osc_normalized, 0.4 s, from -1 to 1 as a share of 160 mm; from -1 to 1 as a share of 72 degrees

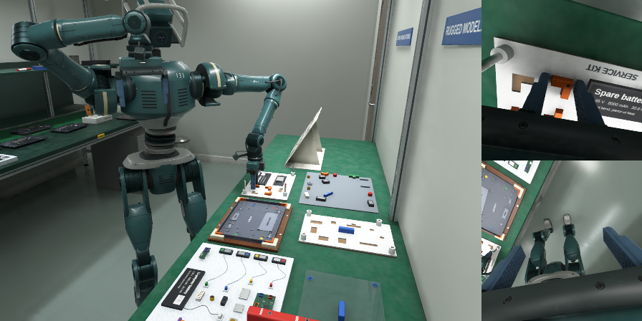R 392 -141 464, 0 0 -100, 0 -100 0, 110. L 173 366 22, 1 0 -100, -72 70 0, 36. Base. Camera 1384 -361 616, -83 45 -32, 48 88 0

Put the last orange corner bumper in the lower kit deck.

[0.000, 0.000, 0.000, 0.000, 0.000, 0.000, -1.00, 0.008, 0.135, 0.119, 0.000, 0.000, 0.042, 0.35, 0.000, 0.000, 0.000]
